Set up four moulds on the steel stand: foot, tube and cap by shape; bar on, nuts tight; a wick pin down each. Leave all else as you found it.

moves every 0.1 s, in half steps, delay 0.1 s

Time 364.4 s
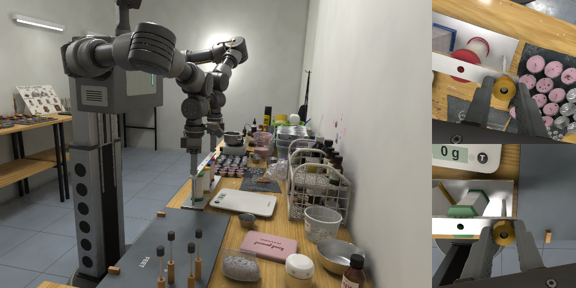C514 R483581481499600500484500401025e460488431 L499581555500600500531500595025e521472597

R499502501500612500500e504484507 L499500501501616499500
R499502501500612500500 L499500501500616500500
R499500501500612500500 L499500501500616500500e504510507
R499500501500614500500 L499500501500616500500
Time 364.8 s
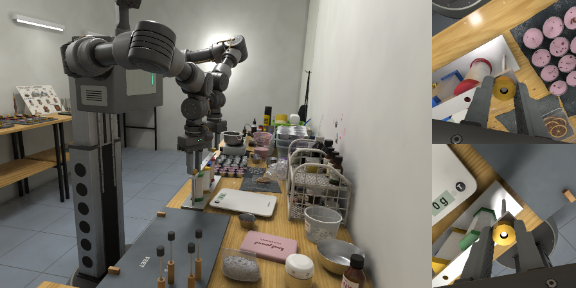C514 R483581481500600500419500441025e460486431 L499581555500600500590500543025e521472597

R499500501500614500500e499510499 L499500501500616500500
R499500501500612500500 L499500501501616499500
R499500501500612500500e504484507 L499500501501616499500
R499500501500612500500 L499500501500616500500e499498499
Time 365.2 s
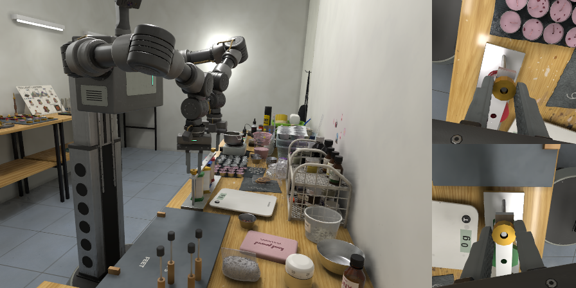C514 R483582481500600500400500507025e460488431 L499581555500600500596500474025e521472597

R499500501500612500500 L499500501500616500500e503510506
R499500501500612500500 L500500503500616500500
R499500501500612500500 L500498503500614500500
R499500501500614500500e500506500 L500498503501616499500
